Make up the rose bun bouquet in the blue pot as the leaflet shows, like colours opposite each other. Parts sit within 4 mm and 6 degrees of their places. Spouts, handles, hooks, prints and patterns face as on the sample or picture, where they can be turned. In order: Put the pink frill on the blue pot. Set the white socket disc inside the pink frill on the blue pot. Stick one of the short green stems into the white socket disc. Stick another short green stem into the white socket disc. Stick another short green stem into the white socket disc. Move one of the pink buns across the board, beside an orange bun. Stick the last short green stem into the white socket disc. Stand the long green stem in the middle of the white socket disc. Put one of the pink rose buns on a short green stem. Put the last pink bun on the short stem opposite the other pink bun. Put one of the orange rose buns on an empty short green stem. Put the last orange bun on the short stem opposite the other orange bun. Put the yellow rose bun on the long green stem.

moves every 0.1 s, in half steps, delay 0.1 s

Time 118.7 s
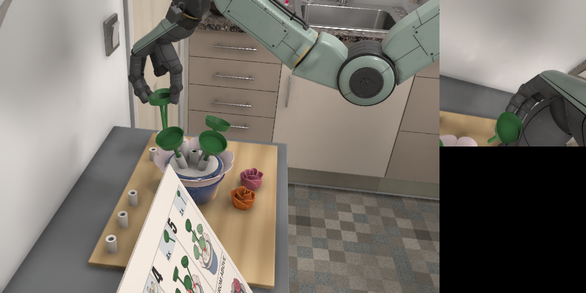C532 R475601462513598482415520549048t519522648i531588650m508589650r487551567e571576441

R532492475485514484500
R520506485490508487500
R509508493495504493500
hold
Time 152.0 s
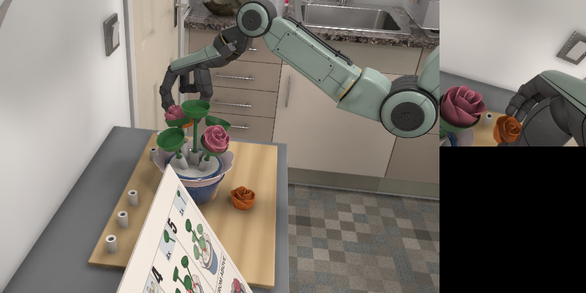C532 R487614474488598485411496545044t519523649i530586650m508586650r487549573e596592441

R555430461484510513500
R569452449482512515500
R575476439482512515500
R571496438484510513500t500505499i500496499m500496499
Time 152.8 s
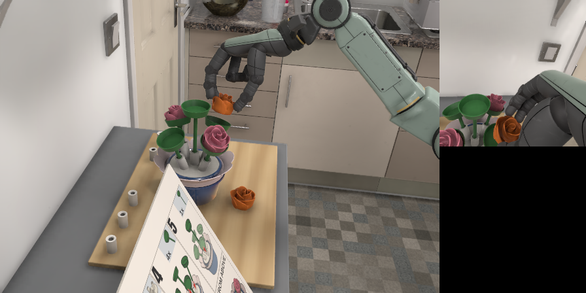C532 R509598455466589469420489559042t519523649i530584649m508585649r487550572e620601430

hold
hold
R497508496502500498500
R493516493
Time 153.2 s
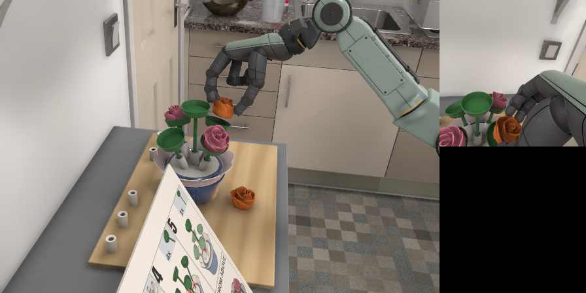C532 R509599454466588468420490559042t519523648i530584649m508584649r487550572e621601429

R491520493502500498500
R493518495
R495514497
R498508498
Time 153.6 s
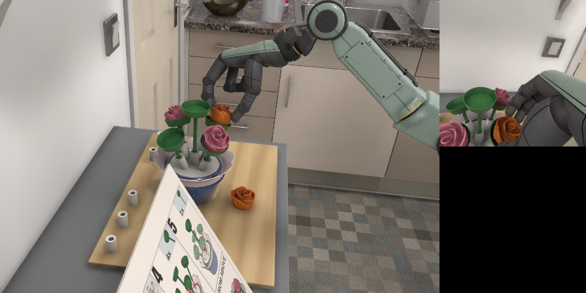C532 R507603453467589469420491559042t519523648i530584649m508584649r487550572e621601429

R498504498
hold
R500502500
hold
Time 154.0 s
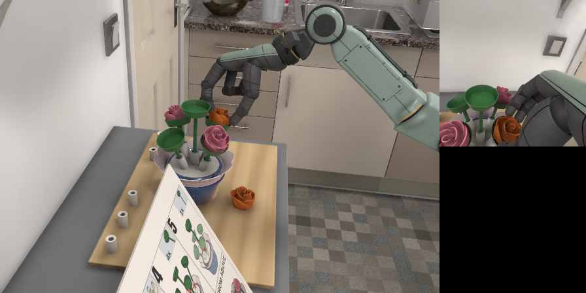C532 R506605453467589469420491559042t519523648i530584649m508584649r487550572e621601428

hold
hold
R500500500502498502500t500503500i500499500m500499500
R500500500502496502500t500499500i500499500m500499500
Ri500501500m500501500
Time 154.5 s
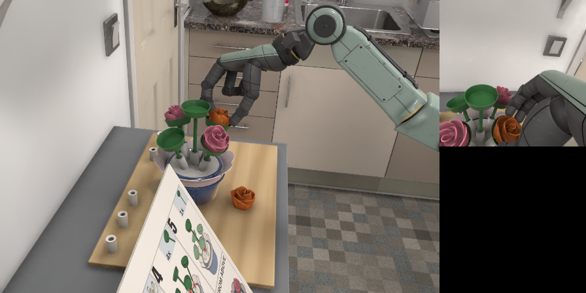C532 R506605453467589470419490558042t519524648i530584649m508584649r487550572e621601428

Rt500499500i500501500
Rt500499500i500502500m500502500
Rt500499500i500502500m500502500
Rt500495500i500505500m500505500
R500496500t500492500i500510500m500510500r500499504
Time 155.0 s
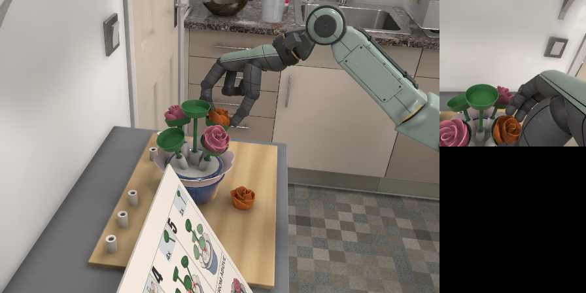C532 R507605453467589470419490557046t519521649i530586649m508586650r487550572e622601428

R505480505t500490500i500513500m500513500r500499506
R512460510t501489500i500513500m500513500r500499506
R521438515501506504500t501493500r500500504
R529420520499514508500t500497500
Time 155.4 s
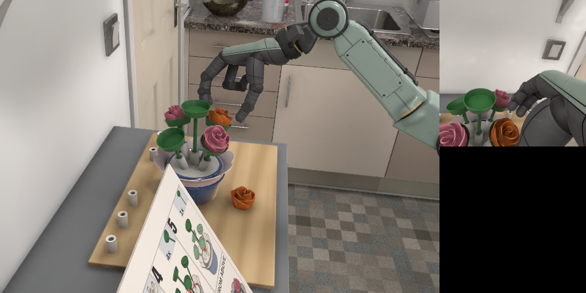C532 R508600454467589470419489557069t519511649i531599650m508599650r487548577e620601429

R533408519500520512500r500500502
R534406513500524512500
R533414501498528511500
R526426488498532511500
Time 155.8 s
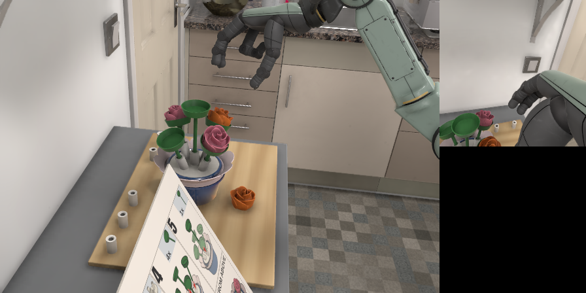C532 R513583458457587474427484567076t519508649i531603649m508603650r487548579e619601430

R517450469497534505500
R510476450494534499500
R507494440491534497500
R504500439491532497500
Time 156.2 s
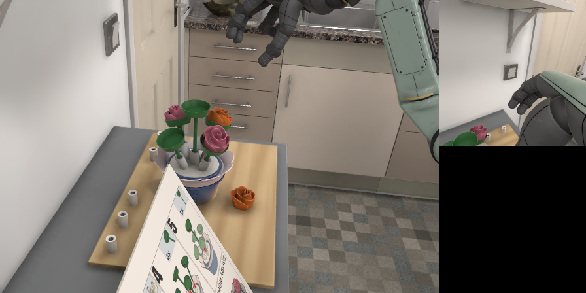C532 R519569452447583485450483585076t519508649i531603649m508603650r487548580e615600427

R503504443493532497500
R503510445493532495500
R503536453493532493500
R500570464493532491500
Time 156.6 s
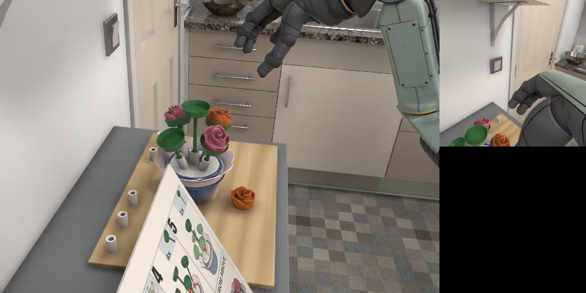C532 R520570440445584494473488596076t519508649i531603649m508603650r487548580e611599420

R500590474494530489500
R499598482494528487500
R498600488494526489500
R499600492494524489500
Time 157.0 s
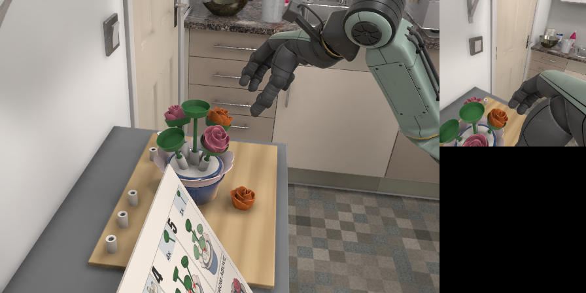C532 R520588434452587503496494600076t519508649i531603649m508603650r487548580e615600417

R499602494494522489500
R499600496494522489500
R499596496494522489500
R497590496494520491500
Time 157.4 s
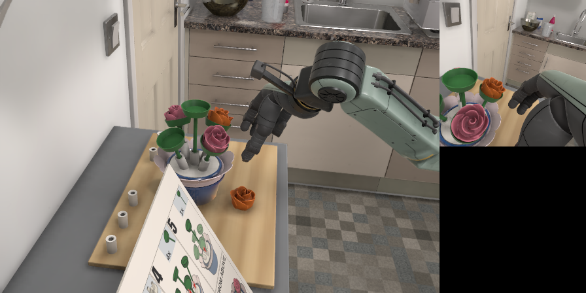C532 R520611433460591507514498599076t519508649i531603649m508603650r487548580e617600417

R498572498497514492500
R500550500497510494500
R502526500497506496500
R502508500
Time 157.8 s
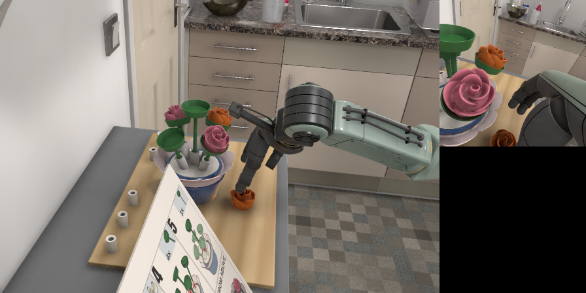C532 R520628433466594510526500597076t519508649i531603649m508603650r487548580e615600416

R500500500
hold
Rt500502500i500498500m500499500
R498510500t500505500i500494500m500496500
R498526500t500505500m500495500
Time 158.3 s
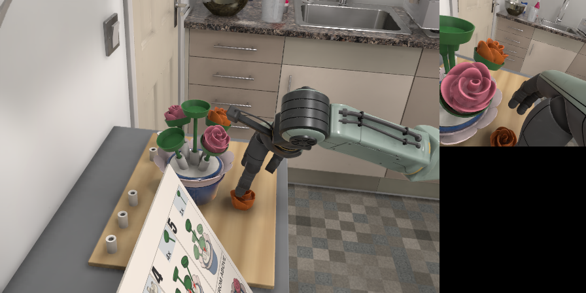C532 R520629433467594509527500596075t519509649i531603649m508603650r487548580e615600416

R500538500t500505500i500494500m500495500
R500542500t500505500i500495500m500495500
R500536500i500495500m500495500
R500526500t500504500i500495500m500495500
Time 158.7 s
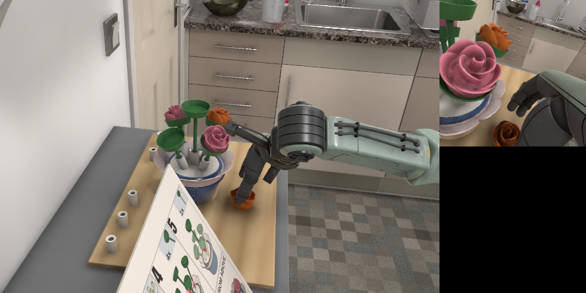C532 R520637433467594509527500596063t519514649i530595649m508598650r487548580e616600417

R500514500t500504500i500496500m500495500
Rt500504500i500496500m500495500
Rt500504500i500496500m500495500
Rt500504500i500496500m500495500
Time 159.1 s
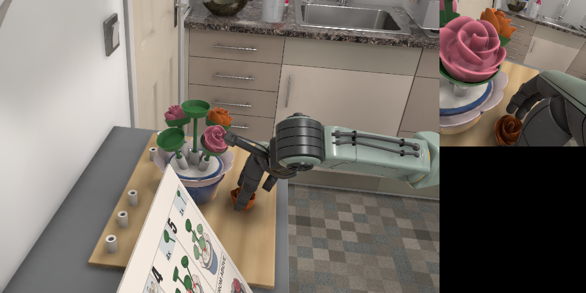C532 R520640433467594509527500596054t519519649i530591650m508592650r487548580e617600417

Rt500504500i500496500m500495500
Rt500499500i500496500m500499500
Rt500499500i500496500m500501500
R500498500i500496500
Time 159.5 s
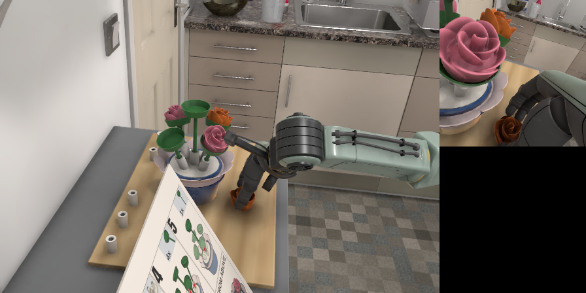C532 R520640433467594509527500596046t520521649i530585650m508587650r487548580e617600417

R500482500t500502500i500501500m500499500
R502460498500498500500t500507499i500501500m500497499r500500498
R509434494503488504500i500499500m500496499r500500496
R521416493506478509500t500506500i500498500
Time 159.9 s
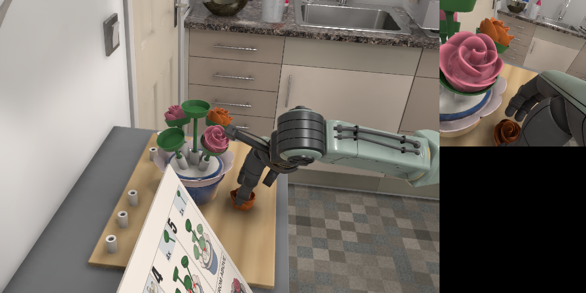C532 R520636432467594509526500597044t519522649i531584650m508587650r487548580e617600417

R527404492506472511500t500501501i500499501m500499501r500500502
R527400490506468511500t500503501i500497501m500497501
R520404489506464511500t500504500i500495500m500496501
R512410488507464509500t500506500i500493500m500495500
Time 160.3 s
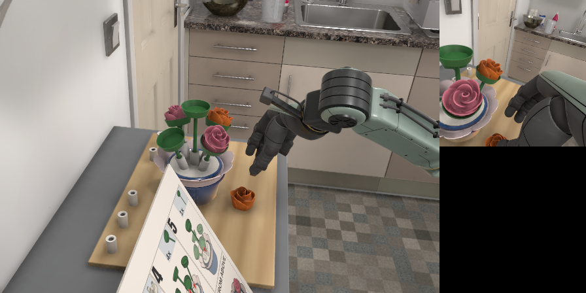C532 R525615430458591505506497600037t520527649i531583651m508584650r487548579e625602418

R502416486507464505500t500506500i500493500m500495500
R494426485506464501500t500505500i500494500m500494500
R481440485506464497500t500505500i500493500m500495500
R469454483507464493500t500505500i500493500m500494500
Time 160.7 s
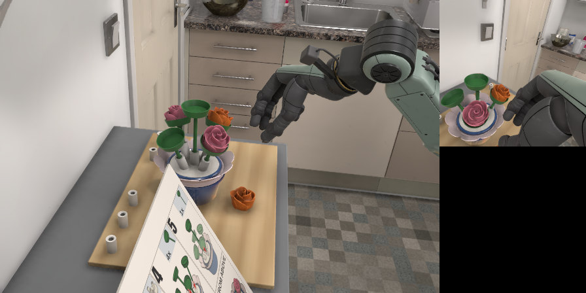C532 R525596427455589497478492597023t520534649i531574651m508578650r487548580e627602419

R454472481506466487500t500505500i500493500m500494500
R445488482505468483500t500505500i500493500m500495500
R439496485505468481500t500505500i500494500m500494500
R438498490503468481500t500505500i500496499m500494500
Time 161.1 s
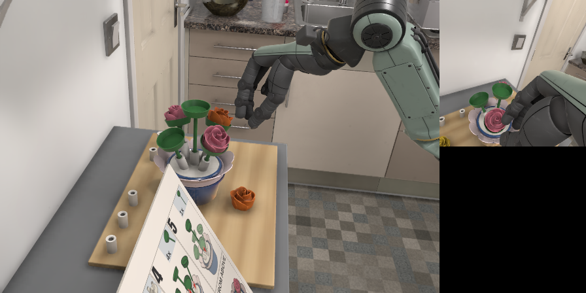C532 R516590422465593490453492588010t520539649i531566651m508571650r487548580e615600417

R437498496503470483500t500505500m500494500
R437498500503470483500t499506500m500495500
R436498506503468481500t499506500
R435498510501468482500t500502499m500499499
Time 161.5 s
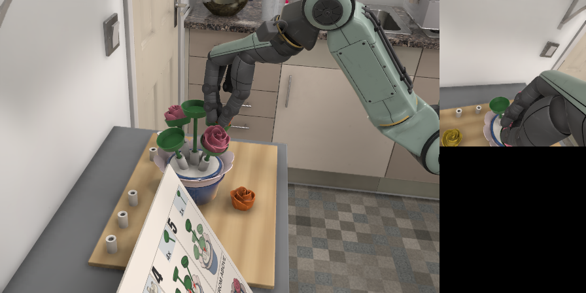C532 R503590421482598487432498573000t520545649i531562650m508564650r487548580e598595417

R435500514501470482500t501505498i499497499m500497498r500500498
R438502520501470482500t501505498r500500496
R441504522499468484500
R445510523499468484500t500503499i500499500m500498500r500500496
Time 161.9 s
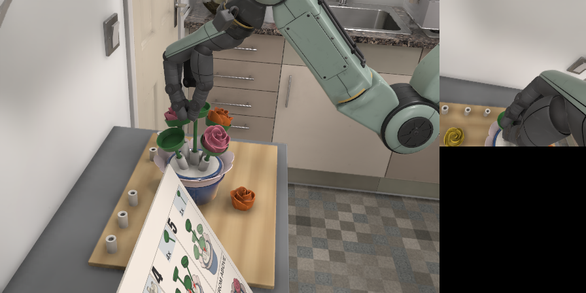C532 R490590424501599486417509555000t520549648i530561650m508562649r487548578e582586421

R455522523499470484500
R465532522500470486500r500501498
R481536519501476492500r500501498
R496536513499484496500m499499499
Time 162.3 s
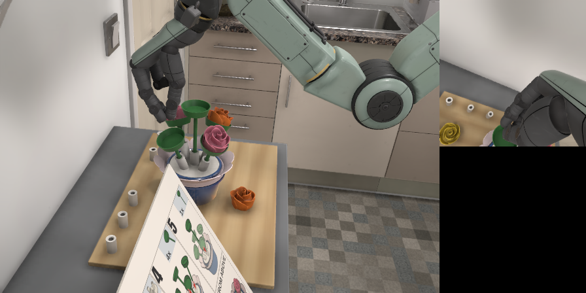C532 R480594429518598488408521533000t520549648i531561650m509561650r487549574e571578426

R503524506500490498500
R502508502
hold
hold
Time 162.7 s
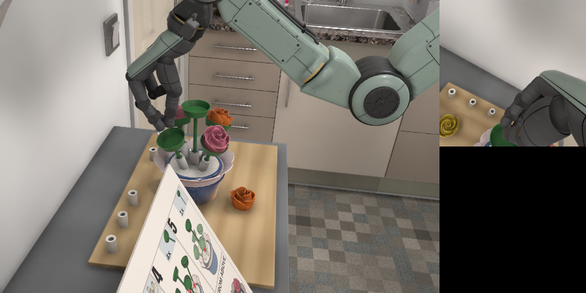C532 R480599431521597490406523525000t519549648i531561650m508561649r487549573e572579427

R502488500499504506500
R504474501500508514500t500496501i501506501m501506501r500500501
R510460500501512522500t500478502i503523502m501523502r500499504
R518452499502514528500t500466501i503538501m501536501r500499506
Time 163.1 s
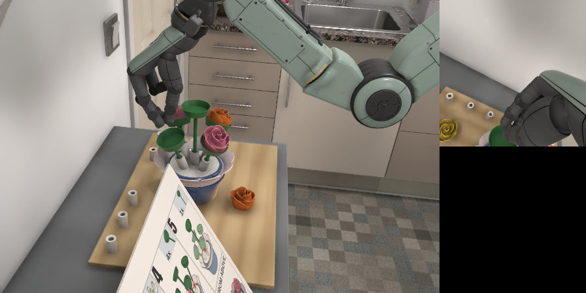C532 R479596431515598489406518528000t519548648i531562650m508562649r487549573e573580427

R532458499502520528500t500464500i499535500m499529500r500499506
R548468498500526524500t500477499i498522498m499522499
R561480499497528521500
R571490499497530519500t500497499i499503499
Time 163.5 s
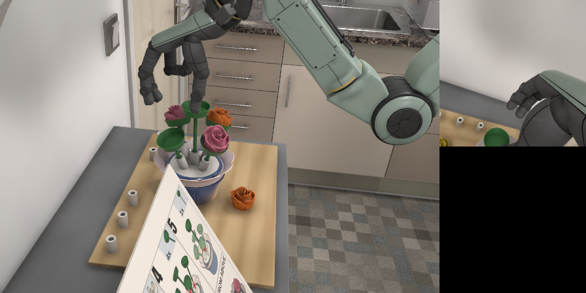C532 R486587431493599490409498542069t519512649i532601651m508597650r487548579e584587425

R577496498495532517500
R581500497494532513500
R585502497494534511500
R585504499494534511500
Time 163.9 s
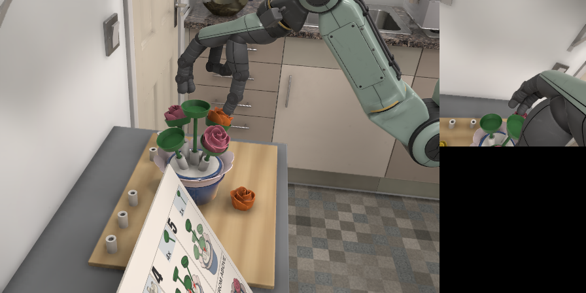C532 R501585430477597490423488562076t519509649i531604650m508603650r487548580e601596421

R585504499494534511500
R585504497493534509500
R585504497491534507500
R581506497491534507500
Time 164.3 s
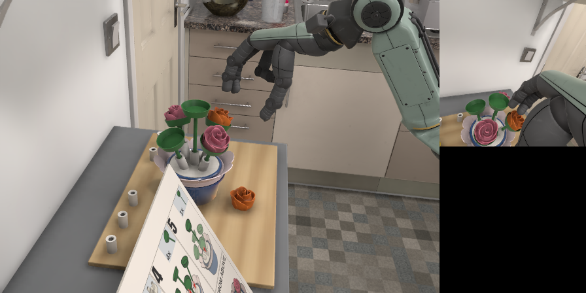C532 R520585430465593493443485581076t519509649i531604650m508603650r487548580e618601419

R571516499492536503500
R553530500492536499500
R526548500493536495500
R504566501495536493500
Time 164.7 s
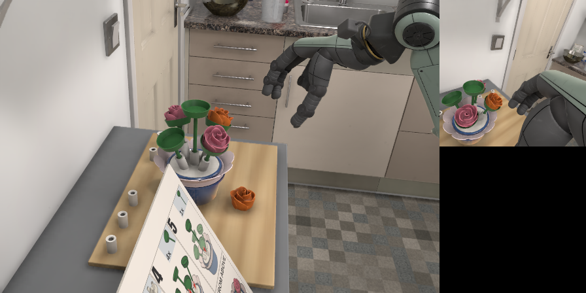C532 R535588430459591497468489594076t519509649i531604650m508603650r487548580e630602420

R485580504494534489500
R470588505494534487500
R460590504494532487500
R456590505496530485500
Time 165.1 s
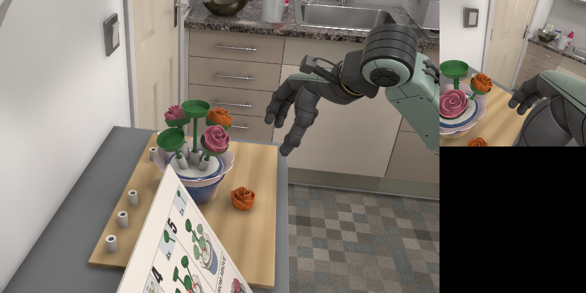C532 R534603431464593502490494599076t519509649i531604650m508603650r487548580e628602419

R453586508496528485500
R454580505496524486500
R464562506496516490500
R476540502497510494500
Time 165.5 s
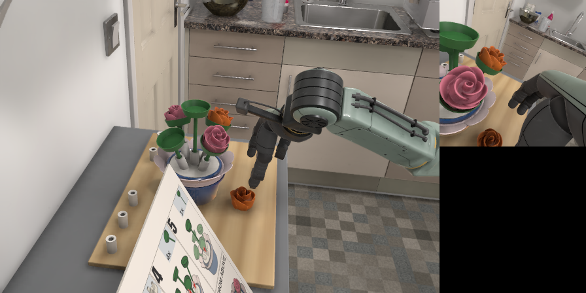C532 R523625432477597506515497599076t519509649i531604650m508603650r487548580e615600416

R488518502
hold
hold
R500500500500500500500
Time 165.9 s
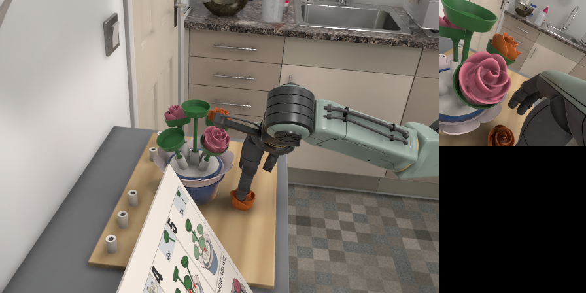C532 R520631433480598506520498598076t519509649i531604650m508603650r487548580e610599416

R500500500
R500502500t500503500i500498500m500498500
R500520498t500506500i500495500m500495500
R499538496t500506500
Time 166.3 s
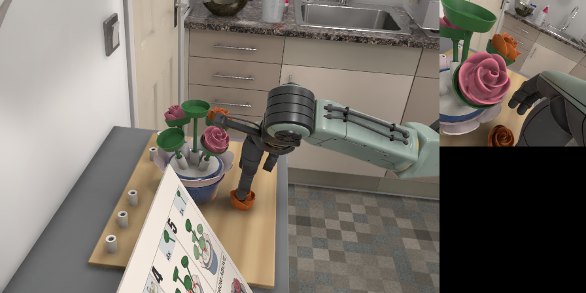C532 R520631433480598506520498598075t519509648i531604650m508603650r487548580e611599416

R500544498t500505500i500495500m500495500
R500540500t500504500i500495500m500495500
R500526500t500504500i500495500m500495500
Rt500504500i500495500m500494500
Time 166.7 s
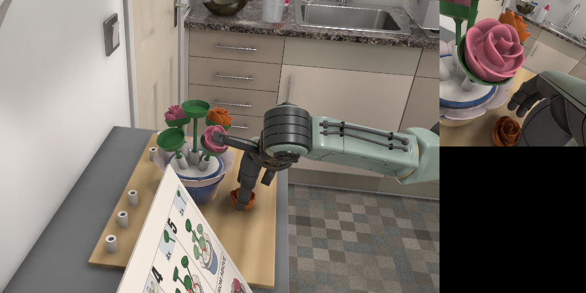C532 R520640432480598506520498598063t519515649i531597650m508597650r487548580e612599416

Rt500504500i500495500m500494500
Rt500504500i500495500m500494500
Rt500504500i500495500m500494500
Rt500504500i500495500m500494500
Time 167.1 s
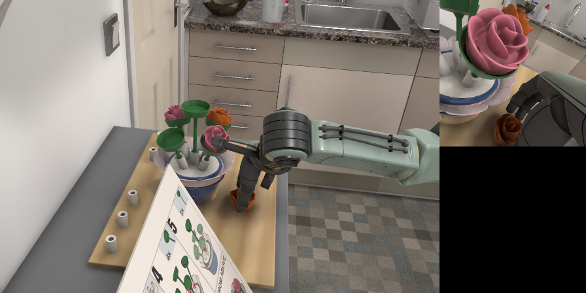C532 R520641432480598506520498598051t520520649i531591650m508590650r487548580e612599416

Rt500504500i500495500m500494500
Rt500499500i500495500m500500499
Ri500495500
Rt500504500i500499500m500497499r500500499
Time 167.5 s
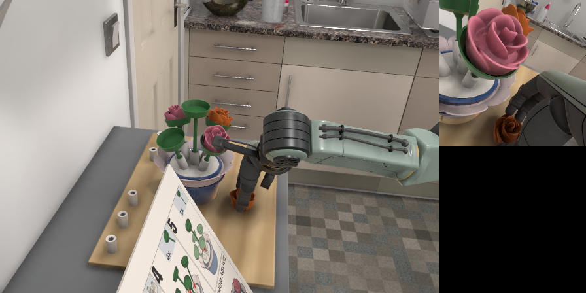C532 R520641432480598506520498598046t520521649i531586650m508586651r487548580e612599416

Rt500508499m500495499r500500497
Rr500500496
R500496500i500498499
R500490500r500500496
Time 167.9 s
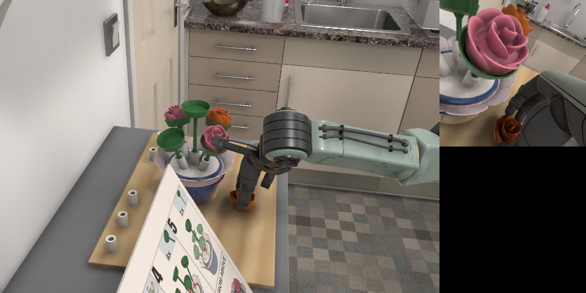C532 R520641432480598506520498598044t520522649i531585650m508585650r487548577e612599416

R500484500m500496499
R500484500r500501497
R500488500
hold
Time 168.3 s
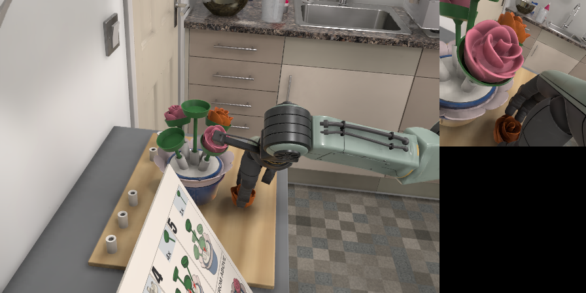C532 R520638432480598506520498598043t520523648i531585650m508584650r487548573e612599416

Rr500501498
hold
R502496500
R506480499502494502500
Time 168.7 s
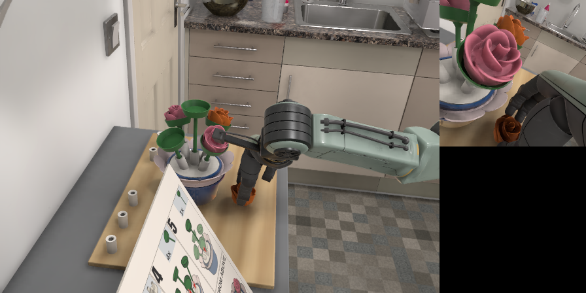C532 R520637432480598506520498598042t520523648i531585650m508584650r487550571e612599416

R512460496503488506500
R519436493503482508500
R523418490505478507500
R521408491507472509500
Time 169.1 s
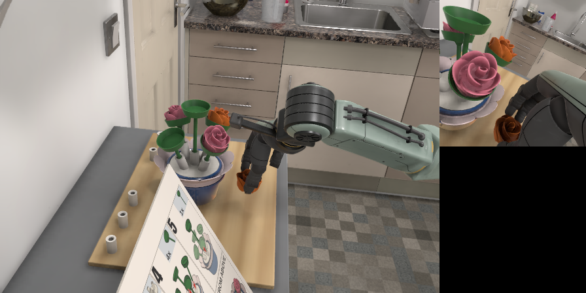C532 R523626431475597506509496600042t520523648i531584650m508584650r487550571e616600417

R517406491506468509500
R513406492505468507500
R505410491507466503500
R495420493506466501500
